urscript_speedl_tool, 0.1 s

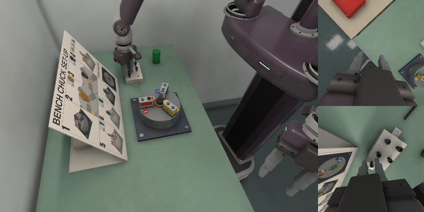R -124 573 671, 1 100 0, 61 0 80, 24. L 266 395 133, -22 94 -27, -78 0 63, 48. Base. Camera 624, 3 77 63, 100 -4 0

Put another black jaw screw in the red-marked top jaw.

speedl(in_tool([0.000, 0.000, 0.000, 0.00, 0.00, 0.00]), a=5) # right
rq_move(191) # right
speedl(in_tool([0.000, 0.000, 0.000, 0.00, 0.00, 0.00]), a=5) # left
rq_move(125) # left
set_base([0.000, 0.000, 0.00])
